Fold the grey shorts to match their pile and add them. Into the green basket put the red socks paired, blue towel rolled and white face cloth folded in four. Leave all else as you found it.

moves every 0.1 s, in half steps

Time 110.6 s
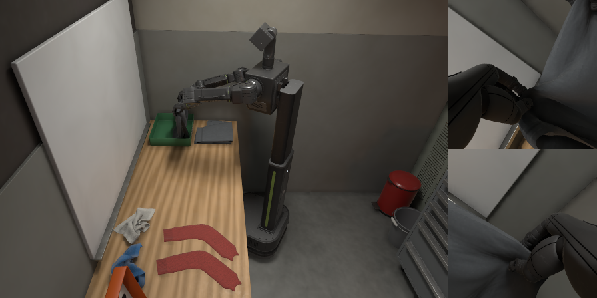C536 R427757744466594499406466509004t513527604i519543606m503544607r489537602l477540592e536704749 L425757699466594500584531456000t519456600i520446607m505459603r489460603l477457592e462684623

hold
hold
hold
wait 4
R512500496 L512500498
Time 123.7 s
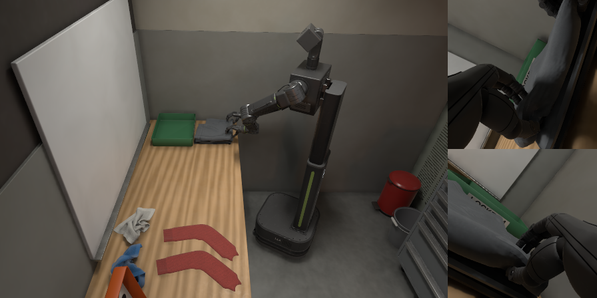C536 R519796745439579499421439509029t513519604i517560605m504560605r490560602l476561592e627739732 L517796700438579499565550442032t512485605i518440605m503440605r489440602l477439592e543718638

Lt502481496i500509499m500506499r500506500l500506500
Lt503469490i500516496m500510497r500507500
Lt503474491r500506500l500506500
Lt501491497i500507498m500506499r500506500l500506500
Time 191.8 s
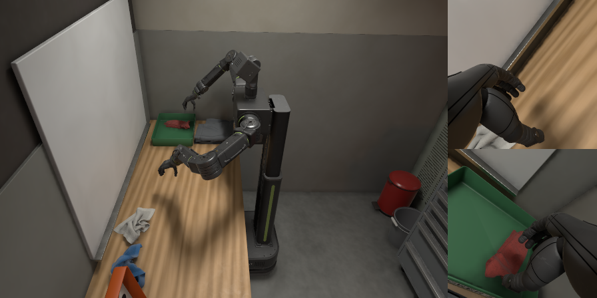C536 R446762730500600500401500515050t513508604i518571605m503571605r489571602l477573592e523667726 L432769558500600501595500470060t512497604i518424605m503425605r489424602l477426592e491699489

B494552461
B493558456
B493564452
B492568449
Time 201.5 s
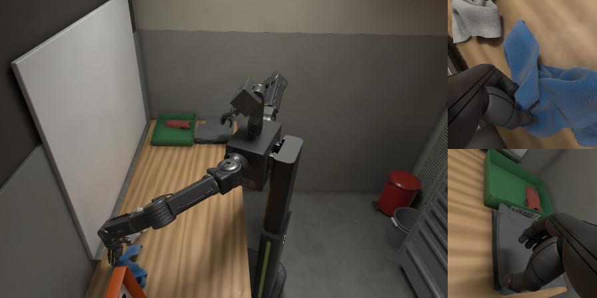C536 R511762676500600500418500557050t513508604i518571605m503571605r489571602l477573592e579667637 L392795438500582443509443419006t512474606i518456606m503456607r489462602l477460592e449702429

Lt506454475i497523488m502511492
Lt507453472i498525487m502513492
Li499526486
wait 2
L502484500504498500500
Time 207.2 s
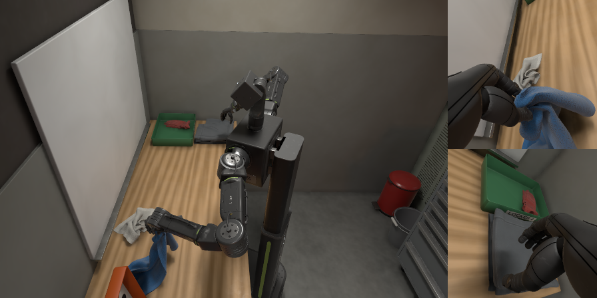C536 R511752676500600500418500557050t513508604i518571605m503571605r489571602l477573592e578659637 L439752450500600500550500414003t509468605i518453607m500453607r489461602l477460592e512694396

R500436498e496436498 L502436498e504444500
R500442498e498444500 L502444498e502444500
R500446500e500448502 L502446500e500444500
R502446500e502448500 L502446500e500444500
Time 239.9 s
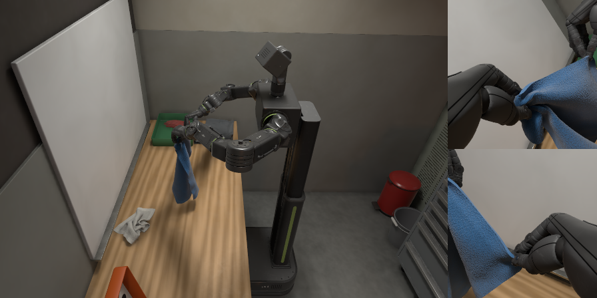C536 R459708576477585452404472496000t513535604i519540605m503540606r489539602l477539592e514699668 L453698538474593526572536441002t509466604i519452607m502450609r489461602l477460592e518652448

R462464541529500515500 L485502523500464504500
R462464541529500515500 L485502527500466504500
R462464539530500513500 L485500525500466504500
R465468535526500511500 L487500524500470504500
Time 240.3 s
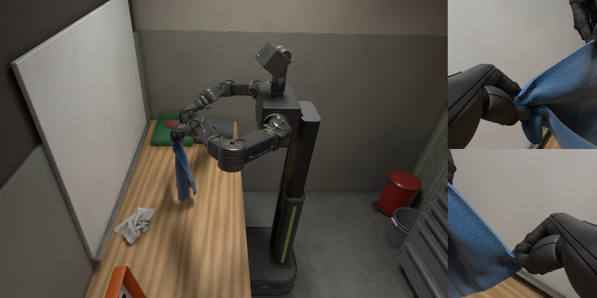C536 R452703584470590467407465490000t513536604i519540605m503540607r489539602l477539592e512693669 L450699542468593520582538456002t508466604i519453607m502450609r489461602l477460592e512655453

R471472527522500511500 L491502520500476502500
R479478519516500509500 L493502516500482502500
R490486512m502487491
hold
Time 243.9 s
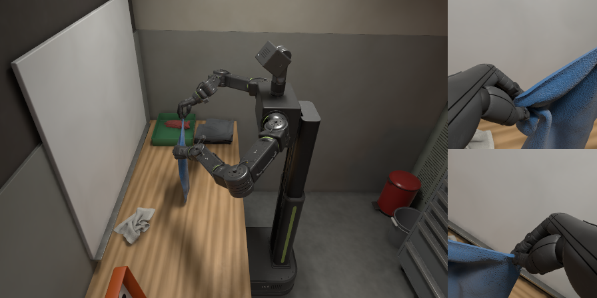C536 R452692578477594475404475493000t513536604i519541605m502540606r489539602l477539592e501674664 L453718543488566575598518500002t506466604i519453607m502449609r489461603l477460592e519679447

R510492490e492476492 L509528516533502485500
R510492490498502494500e492476492 L509528518533502485500e504536504
R510492490e492476492 L509528520533500485500e506552510
R510492490498502494500e492478492 L509528524533500483500
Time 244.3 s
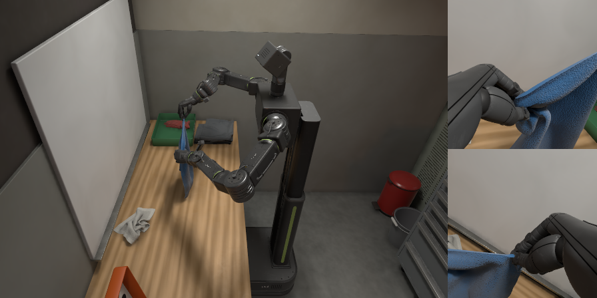C536 R454691576480595475403478494000t513536604i519541605m502540606r489539602l477539592e500669662 L454723546494551586600509501002t506466604i519454607m502449609r489461603l477460592e520686448

R510494492500502494500e494476494 L509526524531500485500
R508494494e496476496 L509522524527500487500
R506496496500500496500e498476496 L507518520522500489500
R506496496e498484496 L507514516516500493500
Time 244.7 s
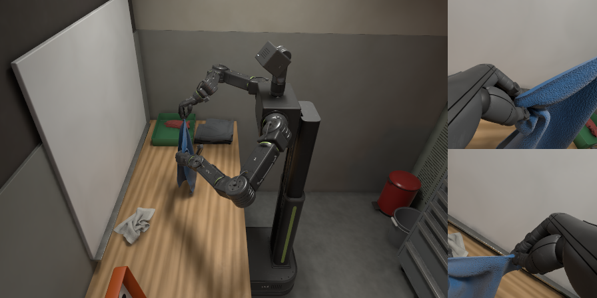C536 R455691575482595475402480495000t513536604i519541605m502540606r489539602l477539592e499665661 L455726550498538593600501502002t506465604i519454607m502449609r489461603l477460592e522695450

R506498498500500498500e500486500 L504508510510500494500
Re500492500
hold
hold
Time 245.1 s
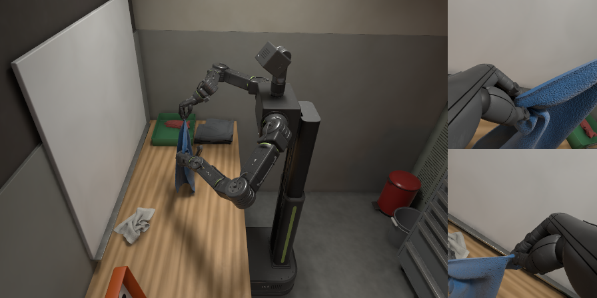C536 R455691574483595475402481495000t513536604i519541605m502540606r489539602l477539592e499664661 L455727551499535594600499502001t506465604i519454607m502449609r489461603l477460592e522698451

hold
hold
hold
L504498502
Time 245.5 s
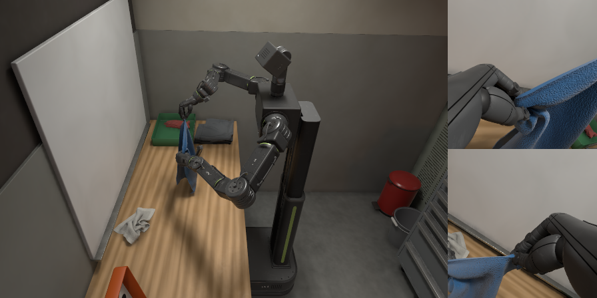C536 R455691574483595475402481495000t513536604i519541605m502540606r489539602l477539592e499664661 L455727551499535594600499502001t506465604i519454607m502449609r489461603l477460592e522698451

R502496502 L504498504
hold
hold
R504498502
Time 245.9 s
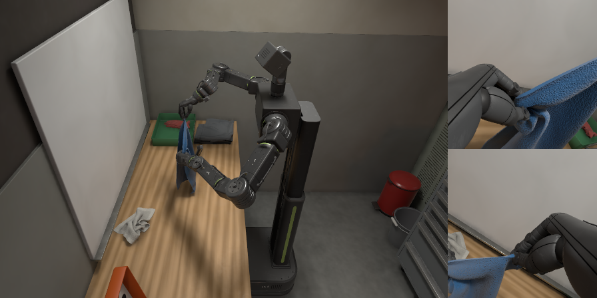C536 R455690574483595475402481495000t513536604i519541605m502540606r489539602l477539592e499663661 L455727551499535594600499502001t506466604i519454607m502449609r489461603l477460592e522698451

hold
hold
Li496527486
Lt510472485i497518492m502513493r499494501l498495501
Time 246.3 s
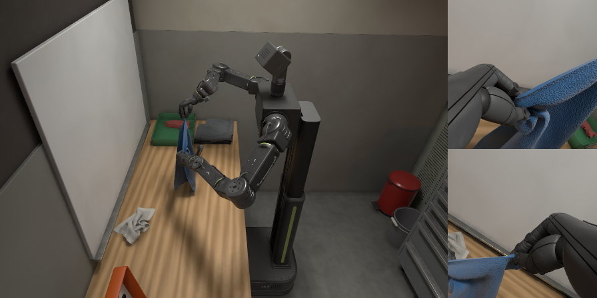C536 R455690575483595475402481495000t513536604i519541605m502540606r489539602l477539592e499663661 L455727551499535594600499502002t506465604i519454607m502449609r489461603l477460592e522698451

Lt507499498i498498498m501497496r499485502l497483502
Lt507520501i499482500m501485497r499476500l499473500
Lt508525501i499479499r500479499l501479499
Lt507525500i499479498m501485498r502487498
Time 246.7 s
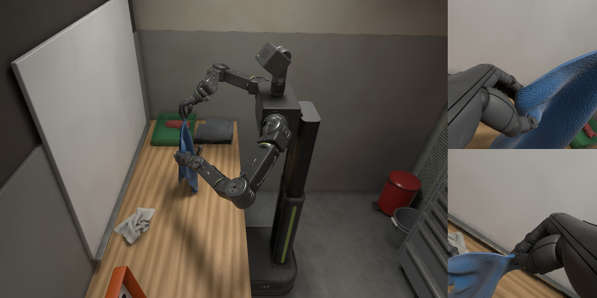C536 R455690575483595475402481495000t513536604i519541605m502540606r489539602l477539592e499663661 L455727551499535594600499502036t512484605i518437606m503435606r488437603l476435593e522698451

Lt502511500i500489498m501493499r501492499l502493499
Lt500502500i500497500m500498500
Li500502500
Lr500499500
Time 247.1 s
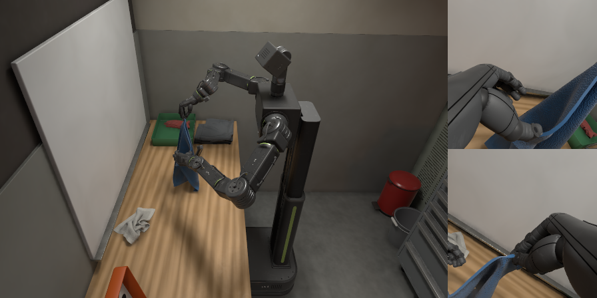C536 R455690575483595475402481495000t513536604i519541605m502540606r489539602l477539592e499663661 L455727551499535594600499502046t513490605i517431605m503431605r489432602l477430592e522698451

hold
hold
hold
Li500500501
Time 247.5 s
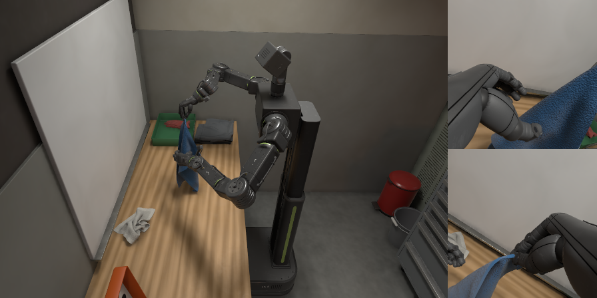C536 R455690575483595475402481495000t513536604i519541605m502540606r489539602l477539592e499663661 L455727551499535594600499502046t513490605i517432605m503431605r489432602l477430592e522698451

hold
hold
hold
hold
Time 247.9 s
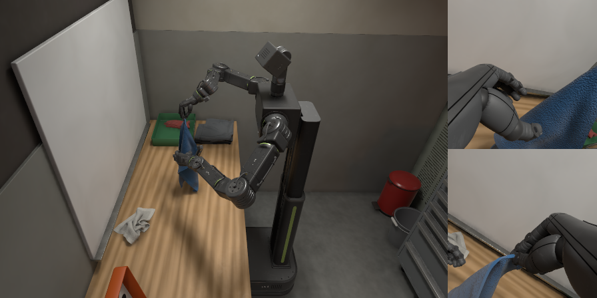C536 R455690575483595475402481495000t513536604i519541605m502540606r489539602l477539592e499663661 L455727551499535594600499502046t513490605i517432606m503431605r489432602l477430592e522698451

hold
hold
L502500488
L503500474
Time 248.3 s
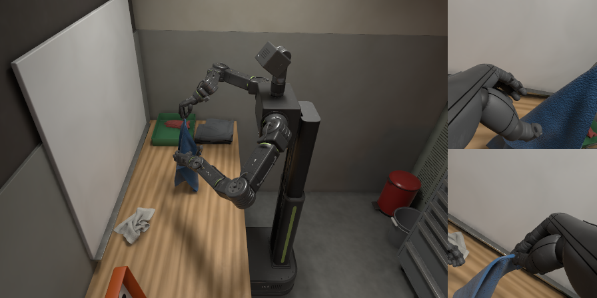C536 R455690575483595475402481495000t513536604i519541605m502540606r489539602l477539592e499663661 L455727551499535594600499502046t513490605i517432606m503431605r489432602l477430592e522698451

L504502456502500502500
L506504444
L506506438
L507506436
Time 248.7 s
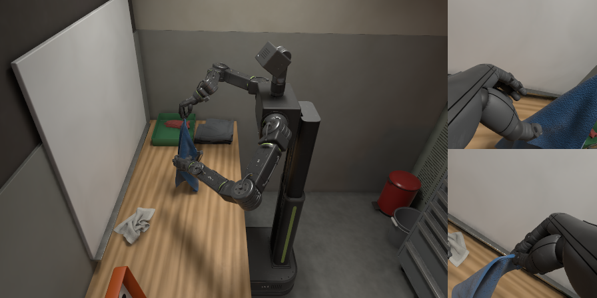C536 R455690574483595475402481495000t513536604i519541605m502540606r489539602l477539592e499663661 L456728541498534594600500502046t513490605i517432606m503431605r489432602l477430592e527696447

L506510438
L506510438500502502500
L510514440
L512518442
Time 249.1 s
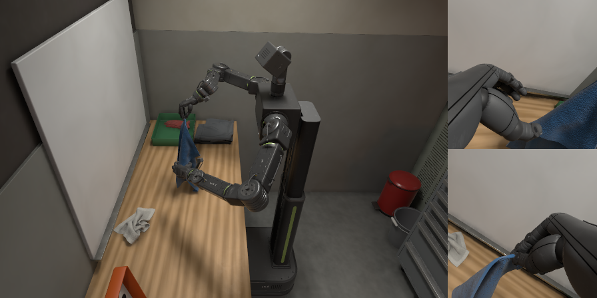C536 R455690575483595475402481495000t513536604i519541605m502540606r489539602l477539592e499663661 L457730531499534594600501501046t513490605i517432606m503431605r489432602l477430592e533693443

L514522447
L514522453
L513520463
L511516472
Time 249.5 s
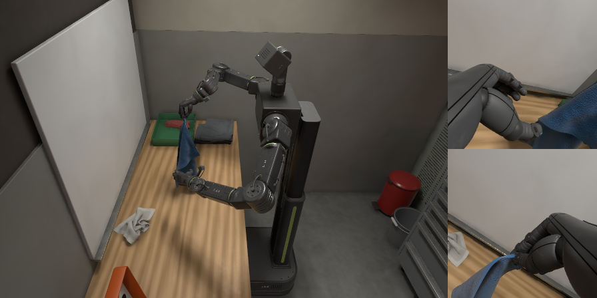C536 R455690574483595475402481495000t513536604i519541605m502540606r489539602l477539592e499663661 L459734523499534594600501501046t513490605i517432606m503431605r489432602l477430592e538692441

L509510486
hold
hold
hold
hold
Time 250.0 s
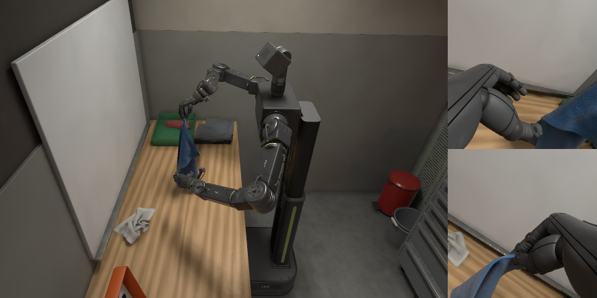C536 R455690574483595475402481495000t513536604i519541605m502540606r489539602l477539592e499663661 L459735521499534594600501501046t513490605i517432606m503431605r489432602l477430592e539692441

hold
hold
hold
hold
R500498500500506500500 L502498504500496500500
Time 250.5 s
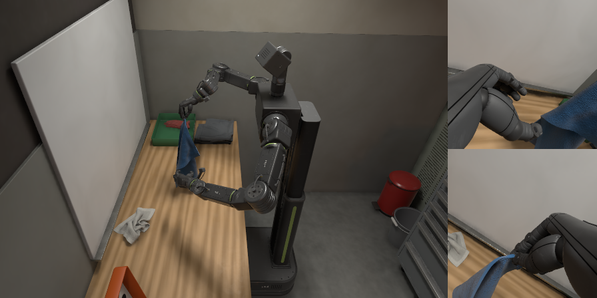C536 R455690574483595475402481495000t513536604i519541605m502540606r489539602l477539592e499663661 L459735521499534594600501501046t513490605i517432606m503431605r489432602l477430592e539692441

R496498498500510500500e492486490 L502498506500492500500
R490498496500518500500e489472484 L502498510500486500500
R488498496500522500500e487460475 L504498512500482500500
R486498495500526500500e487448469 L503498514500480500500
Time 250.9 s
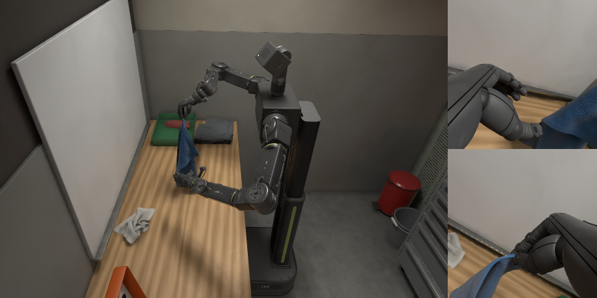C536 R453690574481595476402481503000t513536604i519541605m502540606r489539602l477539592e498660659 L459735523493534594600500507046t513490605i517432606m503431605r489432602l477430592e541695441

R486498495500526500500e489438464 L503496514500478500500
R484498495500526500500e492434460 L503496516500478500500
R484498495500526500500e494432458 L503496514500478500500
R484498495500526500500e496434456 L503498516500478500500
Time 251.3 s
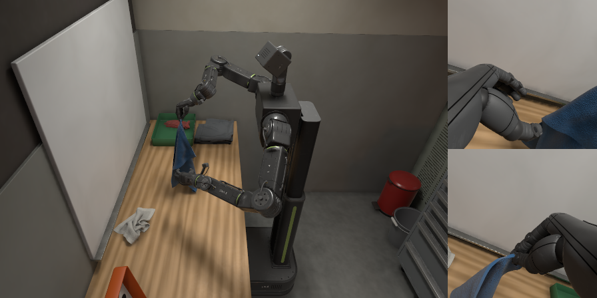C536 R450690573478595480403481518000t513536604i519541605m503540606r489539602l477539592e496649653 L459734525481534592598500520046t513490605i517432606m503431605r489432602l477430592e546703444

R484498495500528500500e496438452 L501498514500478500500
R484498495500528500500e498442452 L501498516500478500500
R484496495500528502500e498448448 L501496516500478500500
R484496495500526502500m502487492e500450448 L503496516500478500500
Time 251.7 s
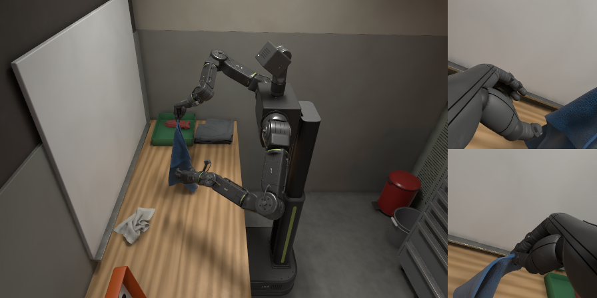C536 R447690572475595483407482533000t513536604i519541605m503539606r489539602l477539592e496639645 L458734527470534589595500532046t513490605i517432606m503431605r489432602l477430592e551712448

R484498495500526502500e500454446 L503496516500478500500
R484498495500526500500e500458444 L503496516500478500500
R486498493500526500500e500464442 L501496516500480500500
R484498493500526500500e502468442 L501498516500480500500
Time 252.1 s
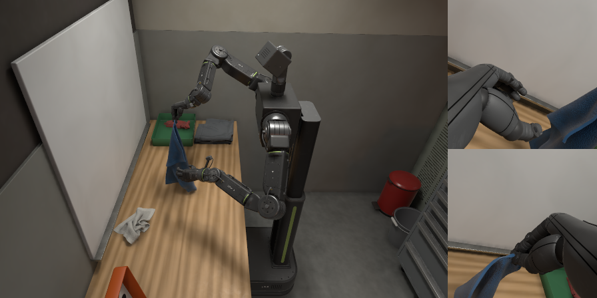C536 R444690571473595487414481547000t513536604i519541605m503540606r489539602l477539592e496632636 L458734529459534584590500544046t513490605i517432606m503431605r489432602l477430592e554720454

R484498493500526500500e502472442 L501498516500480500500
R484498495500526500500e504474442 L501498516500478500500
R484496495500526500500e504476442 L501496516500478502500
R484498495500526500500e504480442 L503496518500478500500
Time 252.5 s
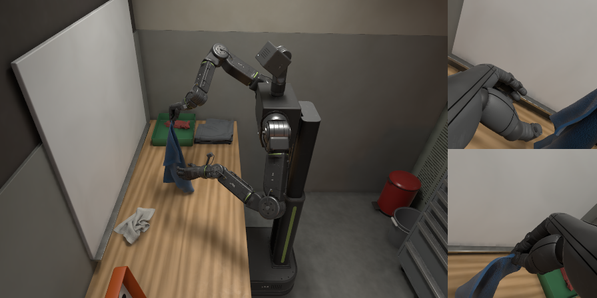C536 R441691569471595491421482559000t513536604i519541605m503539606r489539602l477539592e497627626 L457733531449534579584500554046t513490605i517432606m503431605r489432602l477430592e556727461

R484496495500526502500e504484442 L503496516500478500500
R486498495502526500500e504488444 L501496516500480500500
R488498496502524500500e504492448 L501496514500482500500
R490498496500518500500e504494458 L502498512500486500500
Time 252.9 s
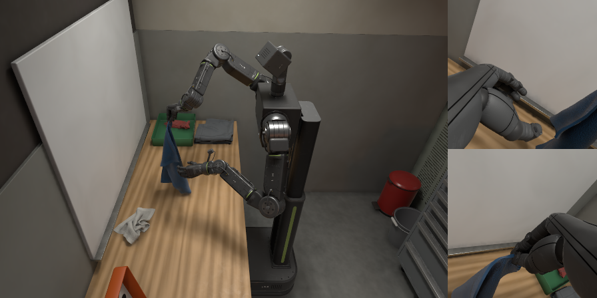C536 R438690568470595496431481570000t513536604i519541605m503540606r489539602l477539592e498624617 L457733534440534572577500564046t513490605i517432606m503432605r489432602l477430592e558733470

R494498498500514502500e503496470 L504498510500488500500
R498498500
hold
hold
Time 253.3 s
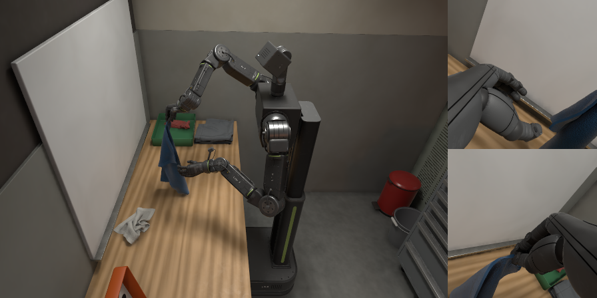C536 R437690568470595498436481574000t513536604i519541605m503540606r489539602l477539592e498624613 L457733535436534569573500568046t513490605i517432606m503432605r489432602l477430592e559736474

hold
hold
hold
hold
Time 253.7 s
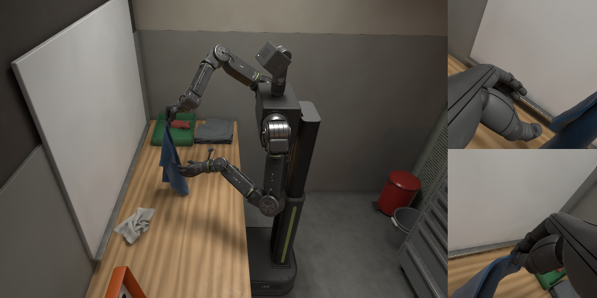C536 R436690568470595498436481574000t513536604i519541605m503540606r489539602l477539592e498624613 L457733535436534569573500568046t513490605i517432606m503432605r489432602l477430592e559736474

hold
hold
hold
hold
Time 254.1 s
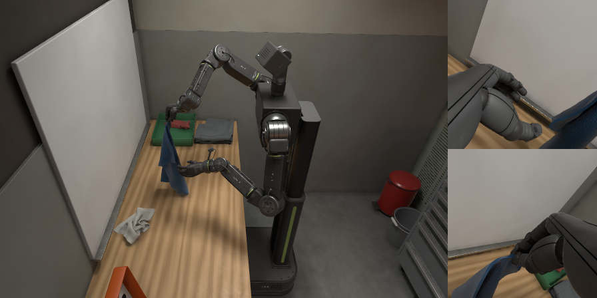C536 R437690568470595498436481574000t513536604i519541605m503540606r489539602l477539592e498624613 L457733535436534569573500568046t513490605i517432606m503432605r489432602l477430592e559736474

hold
hold
hold
hold
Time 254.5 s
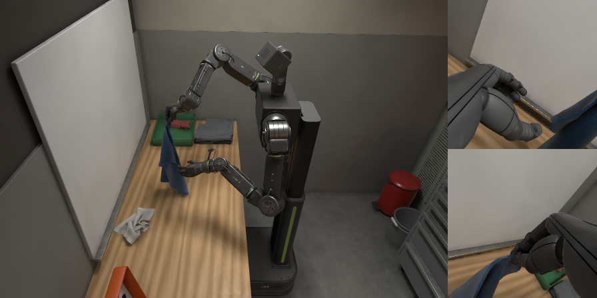C536 R436690568470595498436481574000t513536604i519541605m503540606r489539602l477539592e498624613 L457733535436534569573500568046t513490605i517432606m503432605r489432602l477430592e559736474

hold
hold
hold
hold
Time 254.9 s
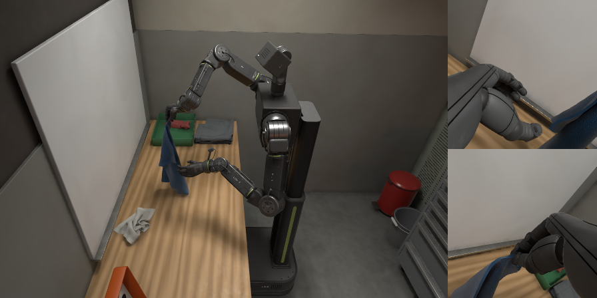C536 R436690568470595498436481574000t513536604i519541605m503540606r489539602l477539592e498624613 L457733535436534569573500568046t513490605i517432606m503432605r489432602l477430592e559736474

hold
hold
hold
hold
hold
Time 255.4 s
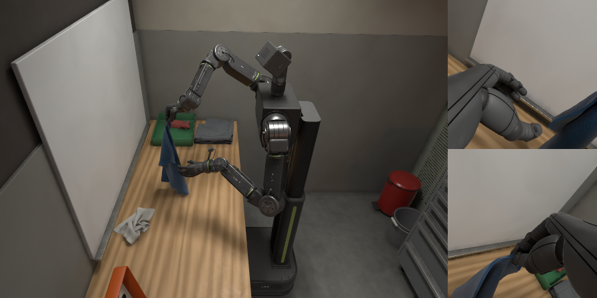C536 R436690568470595498436481574000t513536604i519541605m503540606r489539602l477539592e498624613 L457733535436534569573500568046t513490605i517432606m503432605r489432602l477430592e559736474

hold
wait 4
L498500508
L493502516
L489506526
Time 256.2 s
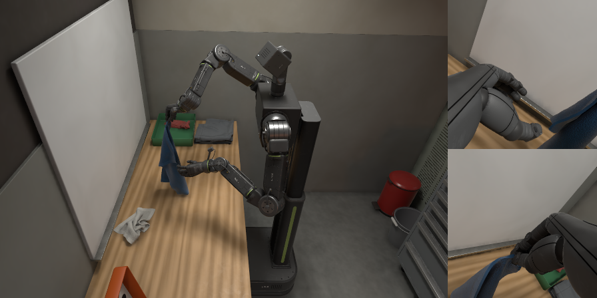C536 R437690568470595498436481574000t513536604i519541605m503540606r489539602l477539592e498624613 L456733535436534569573500568046t513490605i517432606m503432605r489432602l477430592e558736475

L485508533
L483510537
L481510537
L481510535
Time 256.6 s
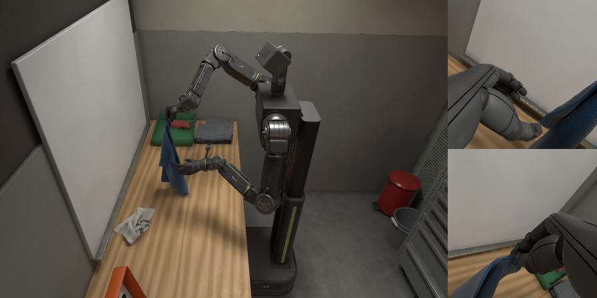C536 R436690568470595498436481574000t513536604i519541605m503540606r489539602l477539592e498624613 L453735541436534569573500568046t513490605i517432606m503432605r489432602l477430592e555739481

L479510535500500502500
L479512535
L477512535e473506531
L477512533
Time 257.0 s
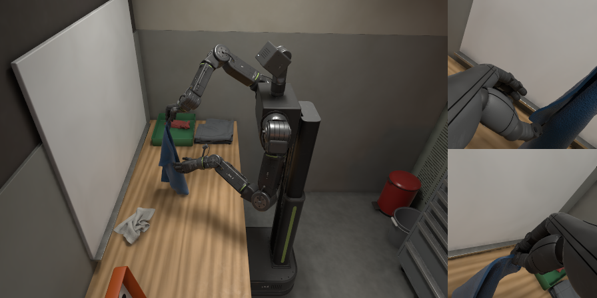C536 R437690568470595498436481574000t513536604i519541605m503540606r489539602l477539592e498624613 L449737547436534569573500568046t513490605i517432606m503432605r489432602l477430592e552741487

L477512531
L479512529
L479510525
L483508521
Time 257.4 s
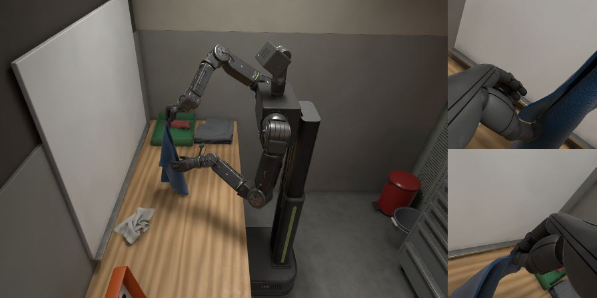C536 R436690568470595498436481574000t513536604i519541605m503540606r489539602l477539592e498624613 L445739552436534569573500568046t513490605i517432606m503432605r489432602l477430592e548741492

L487506516
L494504510
hold
hold
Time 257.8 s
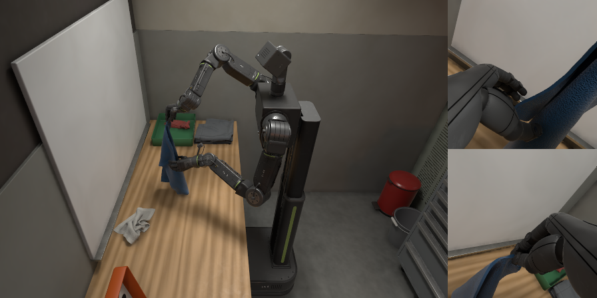C536 R437690568470595498436481574000t513536604i519541605m503540606r489539602l477539592e498624613 L443740554436534569573500568046t513490605i517432606m503432605r489432602l477430592e546742494

hold
Lt500497500i500503500m500503500r500503500l500501500
Lt500495500i500505500m500505500r500505500l500504500
Li500505500m500505500r500505500
Lt499496500i500506500m500505500r500505500l500503500
Lt499496500i500507500m500505500r500505500l500503500
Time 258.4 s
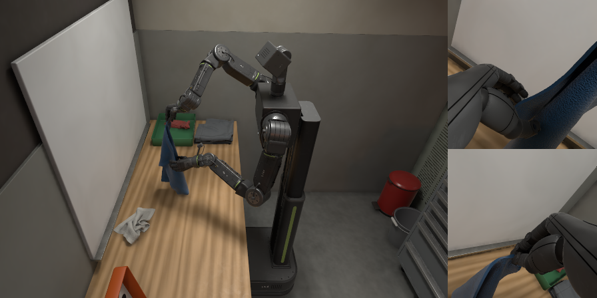C536 R436690568470595498436481574000t513536604i519541605m503540606r489539602l477539592e498624613 L443740554436534569573500568035t513485605i517438606m503437605r489437602l477433592e546742494

Lt500496500i500507500m500505500r500505500l500503500
Lt500496500i500507500m500505500r500505500l500503500
Lt500496500i500507500m500505500r500505500l500503500
Lt500495500i500507500m500505500r500505500l500504500
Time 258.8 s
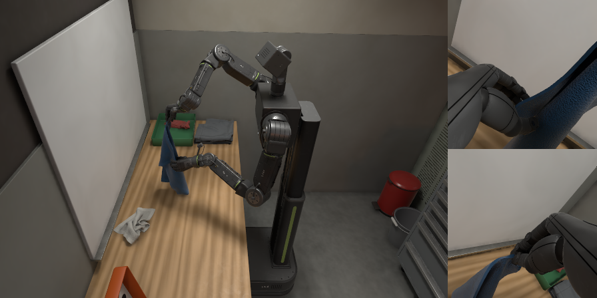C536 R436690568470595498436481574000t513536604i519541605m503540606r489539602l477539592e498624613 L443740553436534569573500568023t513480605i517447606m503444605r489444602l477437592e546742494

Lt500495500i500507500m500505500r500505500
Lt500495500i500507499m500505500r500505500l500504500
Lt500495500i500508499m500506500r500505500l500504500
Lt500495500i500507499m500506500r500505500l500504500
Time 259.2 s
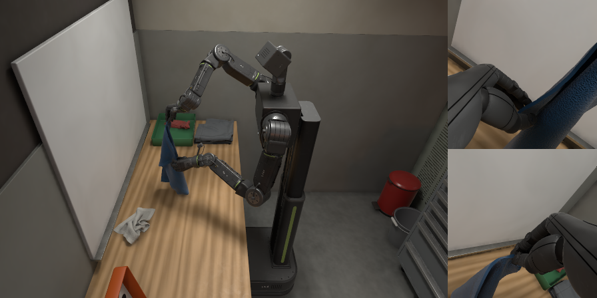C536 R436690568470595498436481574000t513536604i519541605m503540606r489539602l477539592e498624613 L443740554436534569573500568009t513474605i517455606m503450606r489450602l477442592e546742494

Lt500495500i500505499m500506500r500505500l500505500
Lt500494500i500505499m500506500r500505500l500505500
Lt500493500m500506500r500506500l500506500
Lt500492499m500506499r500506500l500506500
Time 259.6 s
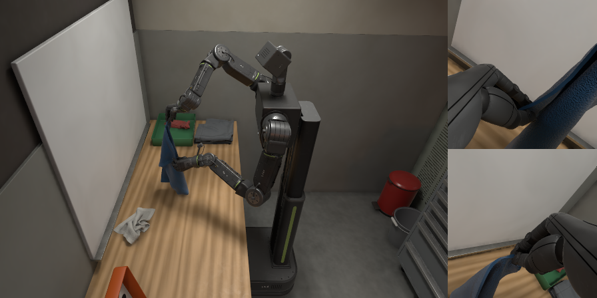C536 R436690568470595498436481574000t513536604i519541605m503540606r489539602l477539592e498624613 L443740554436534569573500568003t513472606i518458605m503456606r489456602l477448592e546742494

Lt500488497i499507498m501504498r500506500l500508500
Lt503472488i498515493m501509495l500510500
Lt505460477i497523488m502512493
Lt506457473i496526485m502513492
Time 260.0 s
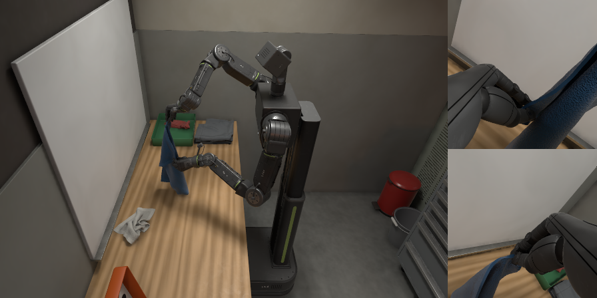C536 R436690568470595498436481574000t513536604i519541605m503540606r489539602l477539592e498624613 L443740554436534569573500568000t513470606i518457606m502458606r489462603l476459592e546742494

hold
Lm503512493
hold
hold
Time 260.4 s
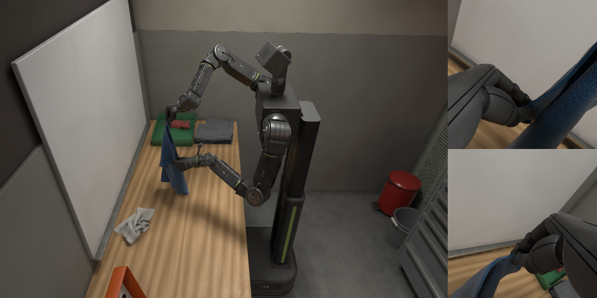C536 R436690568470595498436481574000t513536604i519541605m503540606r489539602l477539592e498624613 L443740554436534569573500568000t514469605i519457606m503458606r489462602l477460592e546742494

hold
hold
hold
hold
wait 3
